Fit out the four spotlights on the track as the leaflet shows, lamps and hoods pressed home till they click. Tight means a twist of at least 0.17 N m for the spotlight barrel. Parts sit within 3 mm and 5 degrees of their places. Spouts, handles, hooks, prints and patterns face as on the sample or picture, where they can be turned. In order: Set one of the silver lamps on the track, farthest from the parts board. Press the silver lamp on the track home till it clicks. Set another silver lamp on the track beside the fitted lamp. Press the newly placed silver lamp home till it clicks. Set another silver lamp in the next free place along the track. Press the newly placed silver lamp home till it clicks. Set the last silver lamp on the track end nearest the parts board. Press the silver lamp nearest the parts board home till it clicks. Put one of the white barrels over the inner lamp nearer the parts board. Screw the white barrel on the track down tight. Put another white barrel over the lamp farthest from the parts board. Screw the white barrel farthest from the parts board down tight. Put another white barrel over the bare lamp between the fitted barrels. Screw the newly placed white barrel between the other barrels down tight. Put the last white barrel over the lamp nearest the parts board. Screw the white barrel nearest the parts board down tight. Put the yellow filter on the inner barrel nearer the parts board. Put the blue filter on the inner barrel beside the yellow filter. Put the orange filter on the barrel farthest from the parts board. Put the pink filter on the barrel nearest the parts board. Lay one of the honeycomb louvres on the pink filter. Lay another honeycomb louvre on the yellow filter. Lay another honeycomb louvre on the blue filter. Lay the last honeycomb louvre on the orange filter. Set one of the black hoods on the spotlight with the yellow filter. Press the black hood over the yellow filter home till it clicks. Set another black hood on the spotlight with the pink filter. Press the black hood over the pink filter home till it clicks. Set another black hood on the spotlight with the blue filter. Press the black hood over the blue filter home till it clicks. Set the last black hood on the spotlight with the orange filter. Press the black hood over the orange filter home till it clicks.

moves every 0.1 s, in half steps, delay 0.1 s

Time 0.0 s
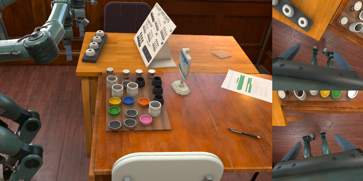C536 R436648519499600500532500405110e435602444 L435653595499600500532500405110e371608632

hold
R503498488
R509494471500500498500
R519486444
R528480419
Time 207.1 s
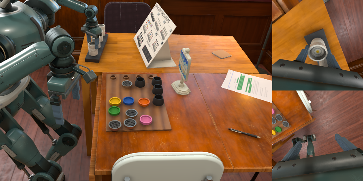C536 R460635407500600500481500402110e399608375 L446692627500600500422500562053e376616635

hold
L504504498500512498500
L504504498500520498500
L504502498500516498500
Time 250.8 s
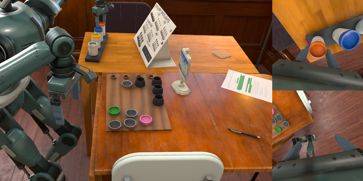C536 R461635407500600500481500402110e399608375 L450686698500600500441500420054e406618639

hold
hold
L500500500500500500513
L500496500
L500482498
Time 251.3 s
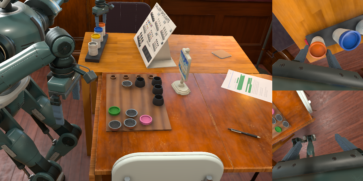C536 R461635407500600500480500402110e399608375 L451686698500600500441500420066e406618639

L503466490
L512460463
L524464433
L531478409500498498500
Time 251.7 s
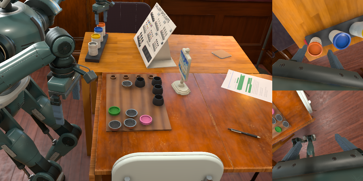C536 R461635407500600500481500402110e399608375 L453678691500600501441501420067e399615639

L536492396e460496498
L538500392498498500500e472500497
L540502390498498500500
L537504388498498500500
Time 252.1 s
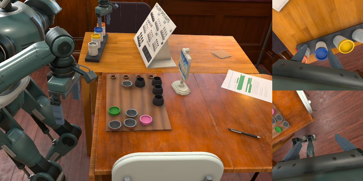C536 R461635407500600500481500402110e399608375 L461677669500600501442501419067e393614639

L538504390498498498500
L536504392
L538506392498498500500
L538508390498498500500
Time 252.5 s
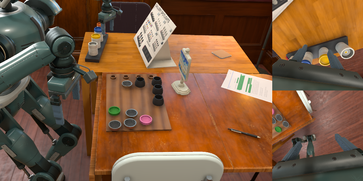C536 R461635407500600500481500402110e399608375 L468678646500600501443501418067e394613639

L538512390498498500500
L538512392
L538512392498498500500
L536514390498498500500
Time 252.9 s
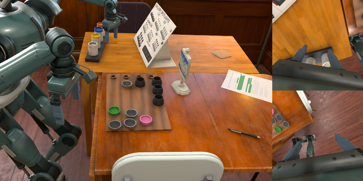C536 R461635407500600500481500402110e399608375 L476680623500600501444500417067e404615639

L536514392
L536514392498498498500
L536514392498496498500
L536514392
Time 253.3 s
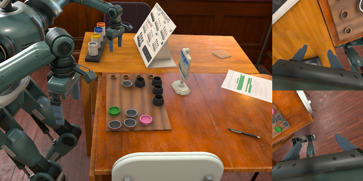C536 R461635407500600500481500402110e399608375 L483683601501600500446500416067e419620638

L536514392500498500500
L536514392e593526465
L536514392500498500500
L538512392
